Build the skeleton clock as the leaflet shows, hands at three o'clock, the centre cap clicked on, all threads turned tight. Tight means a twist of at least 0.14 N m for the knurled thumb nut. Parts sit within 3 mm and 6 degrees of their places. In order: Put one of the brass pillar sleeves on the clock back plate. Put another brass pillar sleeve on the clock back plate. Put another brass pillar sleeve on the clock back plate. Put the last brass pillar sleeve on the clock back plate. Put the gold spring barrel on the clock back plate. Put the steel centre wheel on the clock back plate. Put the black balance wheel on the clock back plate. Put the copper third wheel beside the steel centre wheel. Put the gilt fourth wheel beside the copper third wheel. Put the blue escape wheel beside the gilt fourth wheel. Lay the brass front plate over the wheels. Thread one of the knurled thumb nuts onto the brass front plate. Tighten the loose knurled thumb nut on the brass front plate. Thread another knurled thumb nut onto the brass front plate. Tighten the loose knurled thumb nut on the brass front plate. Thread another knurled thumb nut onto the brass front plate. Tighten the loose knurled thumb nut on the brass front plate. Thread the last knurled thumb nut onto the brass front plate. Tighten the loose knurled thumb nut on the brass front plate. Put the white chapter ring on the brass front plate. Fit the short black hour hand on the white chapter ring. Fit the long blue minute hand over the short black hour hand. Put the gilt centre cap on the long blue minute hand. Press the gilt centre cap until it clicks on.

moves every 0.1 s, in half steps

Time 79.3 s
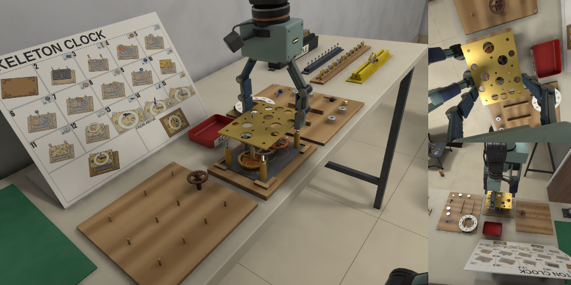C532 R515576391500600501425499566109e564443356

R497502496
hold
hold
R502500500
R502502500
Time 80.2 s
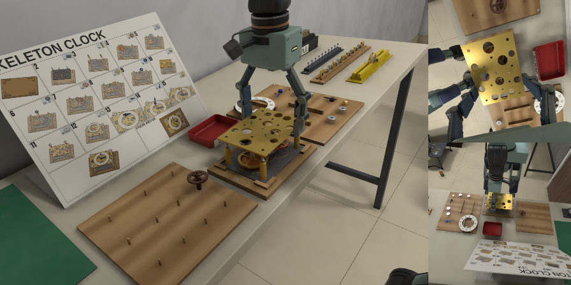C532 R515579391500600501425500566109e563444357

R500510498
R500512498
R500512500
R500512500
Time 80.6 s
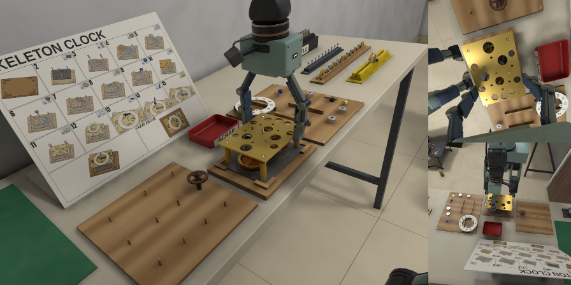C532 R515582391500600501425500566109e562445359

hold
hold
hold
hold
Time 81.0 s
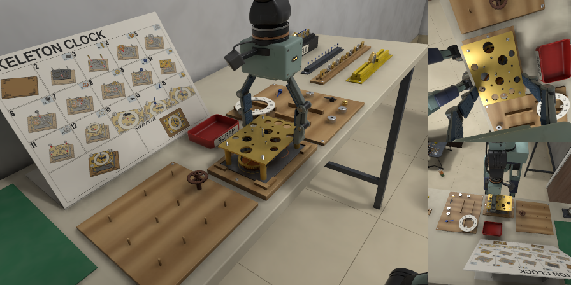C532 R515583391500600501425500566109e561445359

R500500500498500502500
hold
R498504502
R498506500
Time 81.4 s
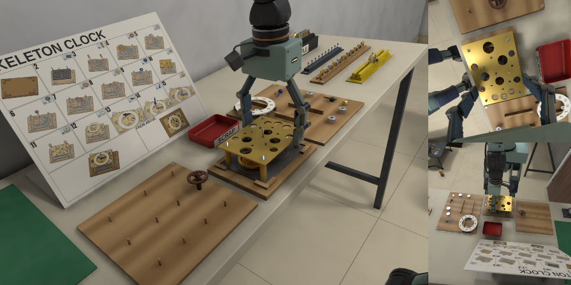C532 R515584391500600500425500566109e561446360

hold
hold
R500500500500500500510
R500500500500500500507
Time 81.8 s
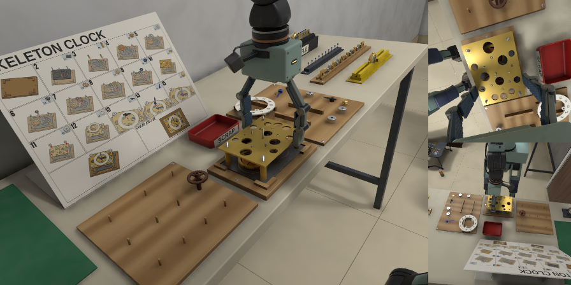C532 R515584391500600500425499566113e561446360

hold
hold
R500498500
R500488500
R504476502500500500460
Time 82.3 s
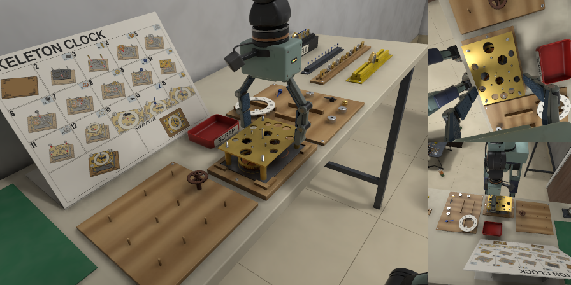C532 R515583391500600500425500566117e562446360

R524460515502500500460
R547452530500500500460
R571468543500500500460
R586492555500500500460
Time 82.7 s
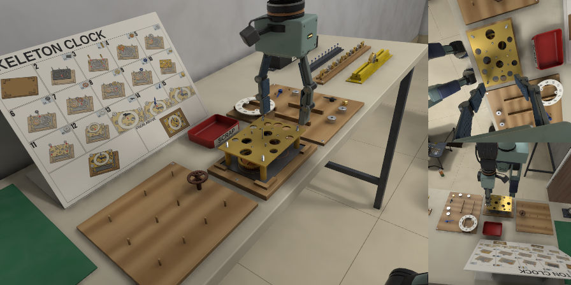C532 R524575397500600501425499566076e570441356

R592512558500500500460
R594522558500502500460
R588532555500502498460
R582538552500500498460
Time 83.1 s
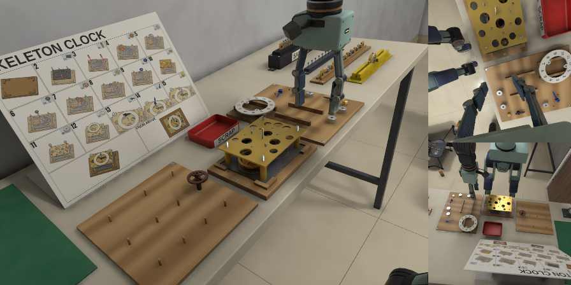C532 R544579410500600501425499566061e578443362

R562540540500500500470
R537534525
R517522510
hold
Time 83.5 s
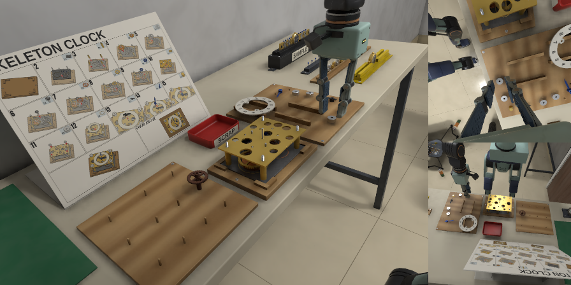C532 R554587416499600500425499566031e582447369

hold
hold
hold
hold
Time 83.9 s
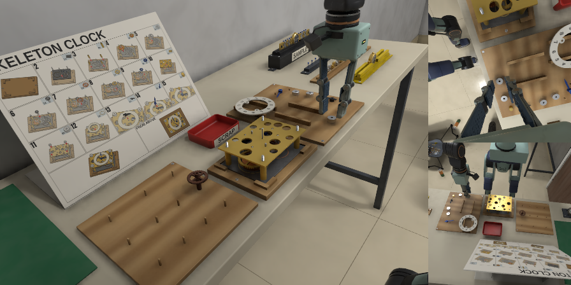C532 R554587416500600501425499566031e582447369

R500516500500500498500
R502532500500500498483
R500526500
hold
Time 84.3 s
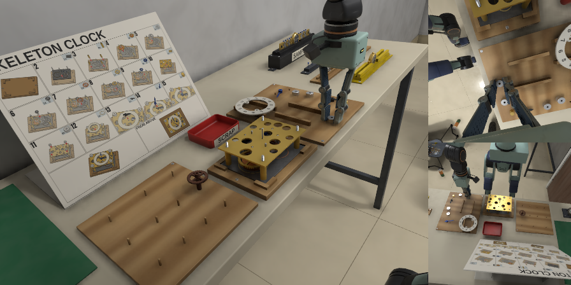C532 R554591416500600501425500566018e580450372

R500500500
R500498502
R500484500500500500494
R497468496500494500500
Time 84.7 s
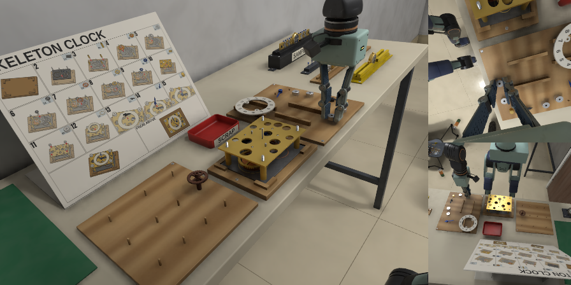C532 R554589416500600501425500566018e580449371

R480454479500462500500
R462450463500426500500e507470459
R452454450500406500500e505474460
R446464445498398500500e506480468
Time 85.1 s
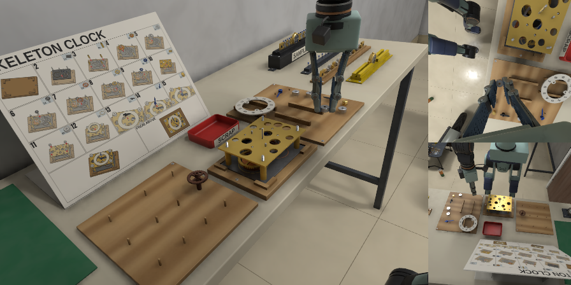C532 R547580409500600502403500525018e582443363

R444470445498392500500
R444476445498392502500
R446480445498394502500
R450488448498398500500e515504508
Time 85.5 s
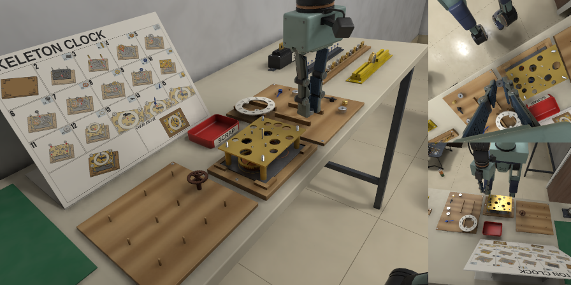C532 R535574396500600501416501445018e583441358

R459502459500418500500e523516529
R469512470498442502500e523522541
R484510486498470502500e515516528
Re507506511
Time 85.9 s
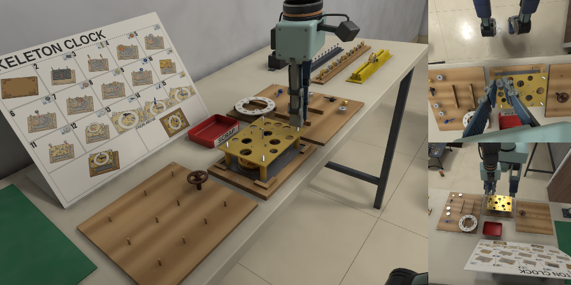C532 R528575389500600501450501414018e586444364

hold
hold
R500504500
R498506502e503508512
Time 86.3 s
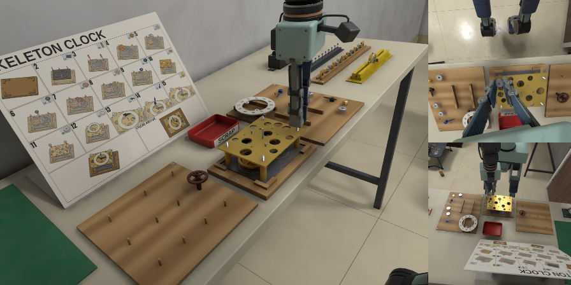C532 R528575389500600501450500414018e586444365

R498508502e506512517
R500510500e506510515
R500510500e503508510
R500510500500506500500
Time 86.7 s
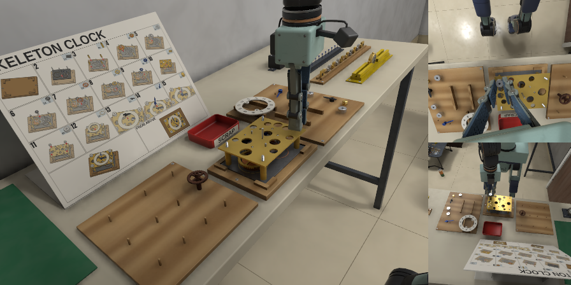C532 R528578390500600501449501414018e587446368

R500508500500532500500
R500502500502562500500
R500502500502588500500
R500502500500606500500
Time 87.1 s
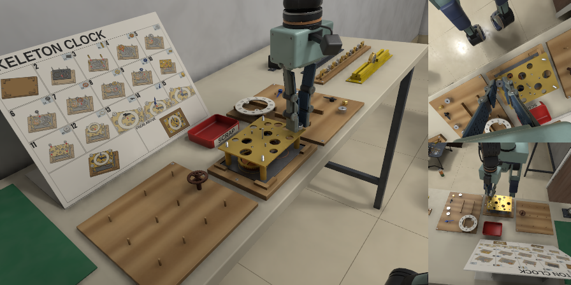C532 R528578390499600501413500451018e584445365

R500502500500612500500
R500502500500614500500
R500502500500612500500
R500502502500612500500
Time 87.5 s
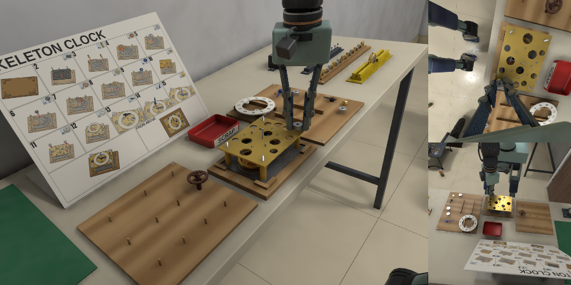C532 R528578390499600501406499535018e577442359

R500502502500614500500
R500502502500614500500
R500502502500614500500
R500502502500614500500
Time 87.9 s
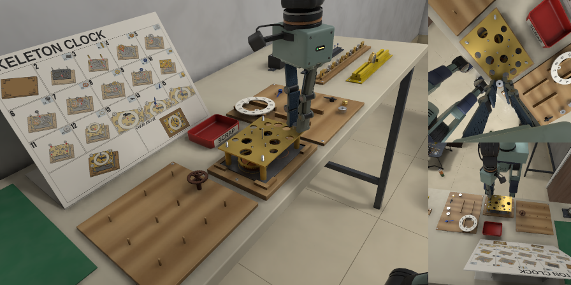C532 R528578389499600501456499590018e572440355

R500502502498614500500
R500502502498612500500
R500502502500614500500
R500502502500614498500
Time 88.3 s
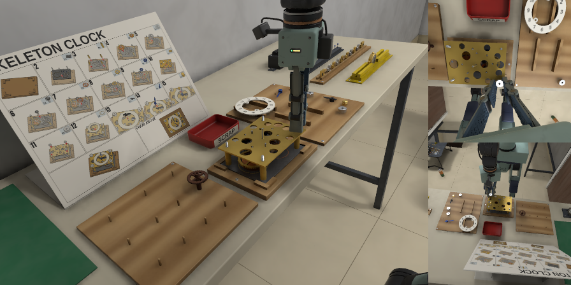C532 R528578389499600500550500587018e567440351

R500502502500614498500
R500502502500614500500
R500502500502614500500
R500502500500612500500
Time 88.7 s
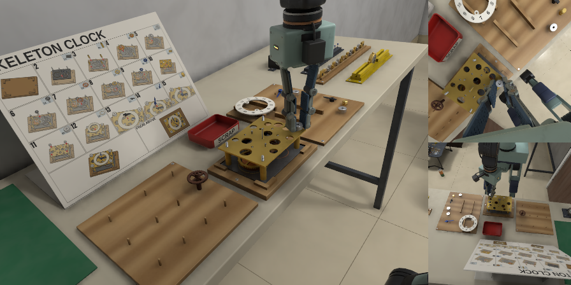C532 R528578389500600500596500529018e562439347

R500502500500616500500
R500502500500614500500
R500500500500614500500
R500500500500614500500
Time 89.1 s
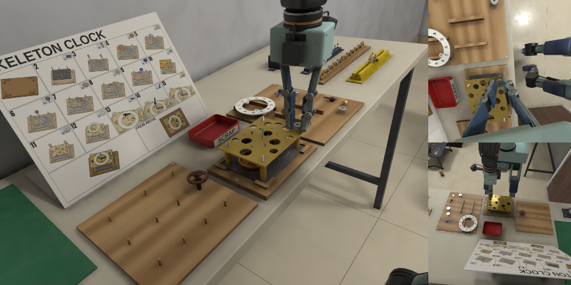C532 R528578389499600501578501437018e558439344

R500500500500616500500
R500500500500614500500
R500500500500614500500
R500500500500614500500
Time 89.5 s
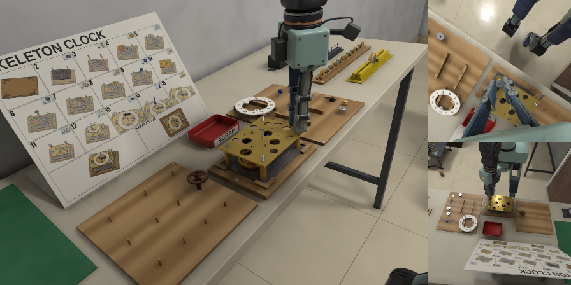C532 R528578389499600501513501401018e553440339

R500500502500612500500
R500500502500614500500
R500500502500614500500
R500502502500612500500
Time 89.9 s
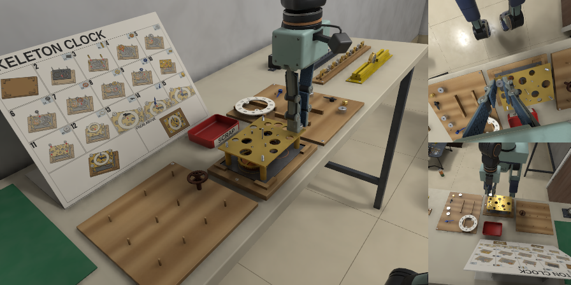C532 R528579389500600501433501426018e547442335

R500502502500598500500e452520468
R500500502500578500500e439528458
R500500502500544500500
hold
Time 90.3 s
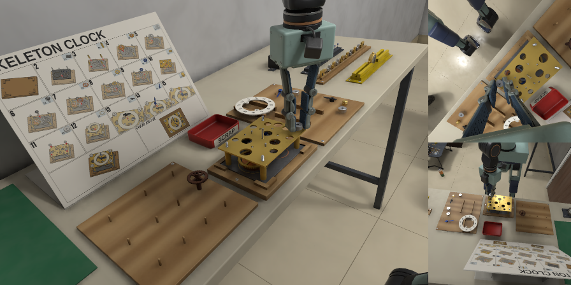C532 R528579389500600500403500475018e538445329

R500500502
hold
R500500502500500500510
R500500502500500500508
hold
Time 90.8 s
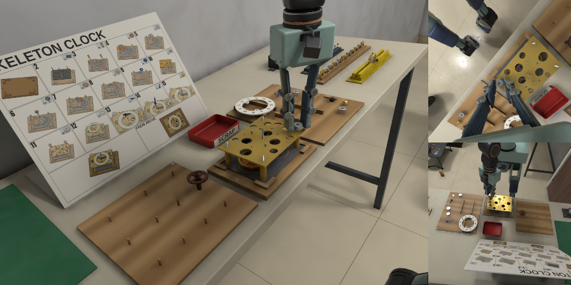C532 R528578390499600501403500475026e538446329

hold
R500502498500494498500e493504493
R500502498500468498500e491506491
R500500496500438500500
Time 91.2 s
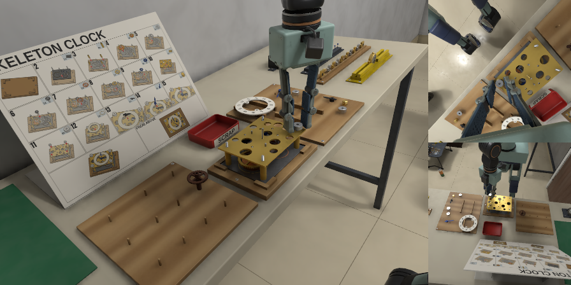C532 R528579389500600501406501465026e537446328

R502500498500412500500
R502500500500394500500
R500500500500388500500
R500500500500384500500
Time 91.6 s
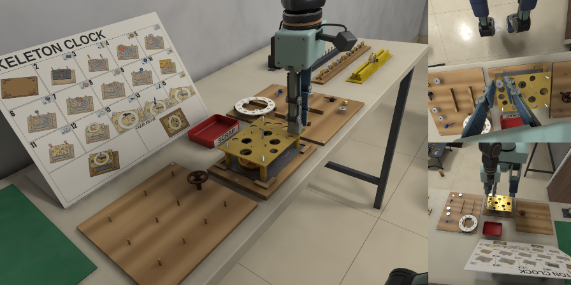C532 R528579389500600501456501410026e543443332

R500500500500386500500
R500500500500386500500
R500500500500388500500
R500500500500388500500
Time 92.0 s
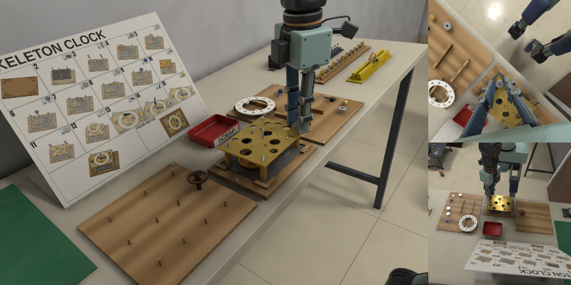C532 R528579389500600501530501405026e550441337

R500500500500386500500
R500498500500388500500
R502498500498388500500
R500500500498386500500
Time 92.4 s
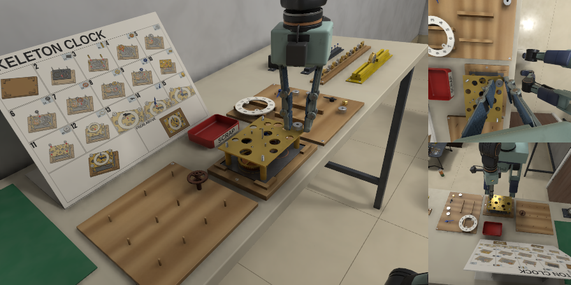C532 R528579389500600501592501461026e555440341

R500500502500386500500
R500500500500386500500
R500500500500386500500
R500500500500386500500
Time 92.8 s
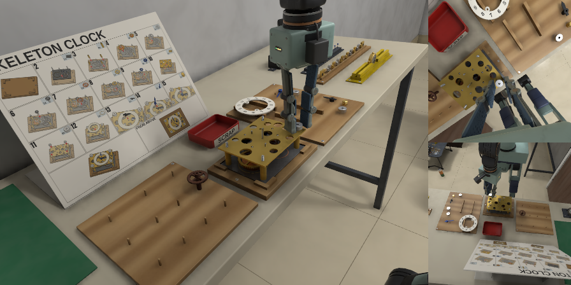C532 R528579389500600500589500545026e559440345

R500500500500388500500
R500500500500386500500
R500500500500384500500
R500502500498386500500
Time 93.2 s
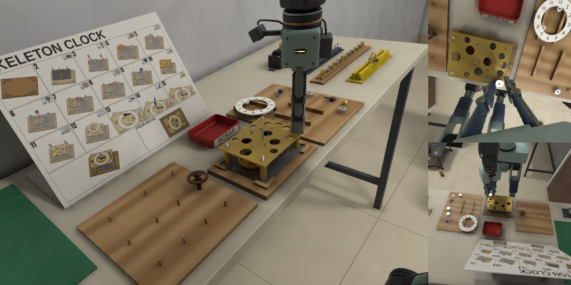C532 R528578390500600501524499597026e564439348

R500502500498386500500
R498500500500386500500
R500500500502388500500
R500500500500384500500
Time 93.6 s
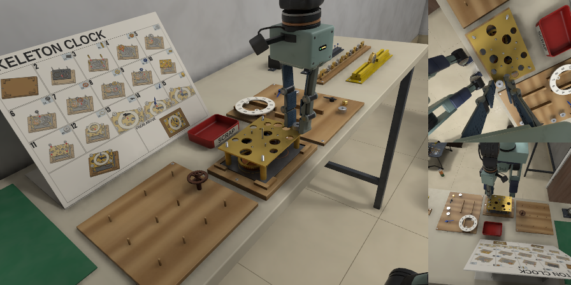C532 R528579390500600501433499574026e568440352

R500500500500388500500
R500500500500388502500
R500500498500388500500
R500500500500386500500
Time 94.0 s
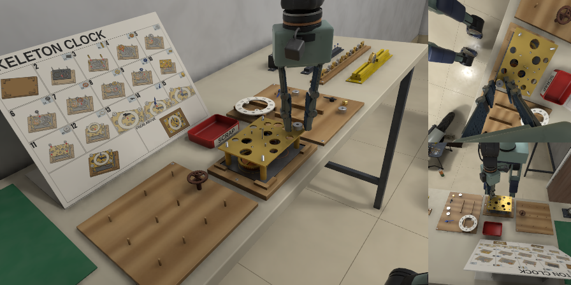C532 R528579390500600501400500497026e573441356

R500500500500386500500
R502500500500390500500
R500502498500402500500e534512532
R500500500500422500500e547518542
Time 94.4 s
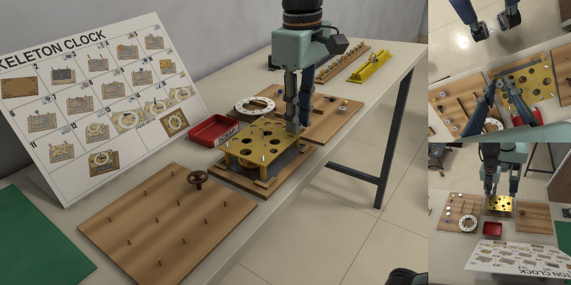C532 R528579389500600501434501425026e579443361

R500500500500456500500
R500500500500486502488e520510517
hold
hold
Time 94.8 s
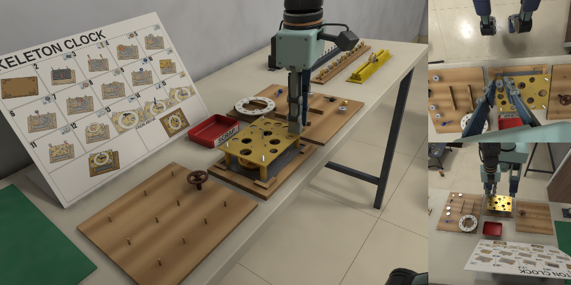C532 R528579389499600501450501413019e584445366

hold
hold
hold
R500500500500506500494
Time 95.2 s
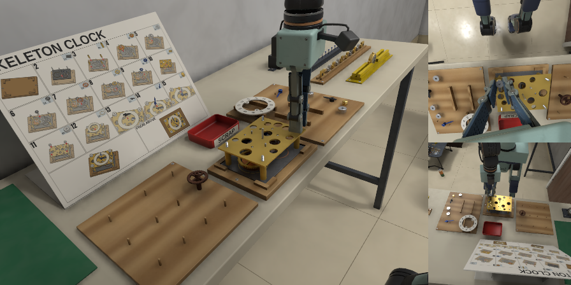C532 R528579390499600501449501414018e584445366

R500500500498532500500e503504506
R500502500498562500500
R500502500500588500500
R500502500500606498500
